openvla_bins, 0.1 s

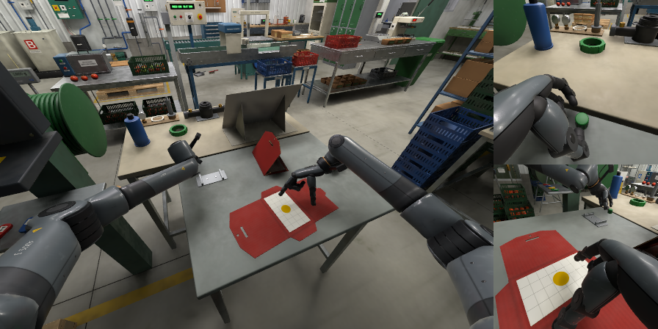R 185 119 663, -21 96 20, -91 -27 32, 71, tips 17 -13 122, 29 105 124, 6 44 74, -13 41 66. L -249 -24 858, 34 34 88, 85 29 -44, 23, tips 17 -19 108, 26 -73 109, 6 -44 75, -13 -40 67. Base. Camera 1395, 0 -75 -67

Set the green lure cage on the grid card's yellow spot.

131 128 129 126 138 138 189 128 128 128 128 128 128 128 128 128 128 128 128 128 128 129 128 128 128 61 128 128 128 128 128 128 128 128 128 128 128 128 128 128 128
